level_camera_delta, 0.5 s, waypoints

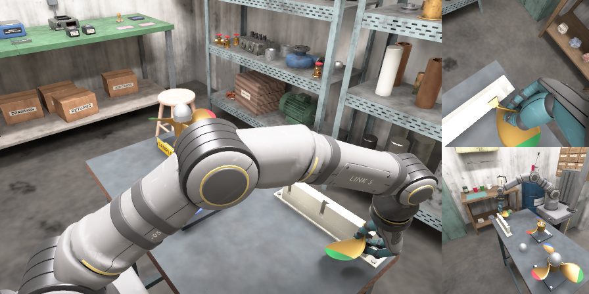R 283 515 457, -38 74 56, 60 65 -46, 2, tips 13 30 104, 18 45 105, 3 45 106. Base. Camera 589, 0 53 85, 100 1 0

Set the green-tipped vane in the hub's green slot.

R483424508499470500498t501508498i500495498m500495498 B500500500
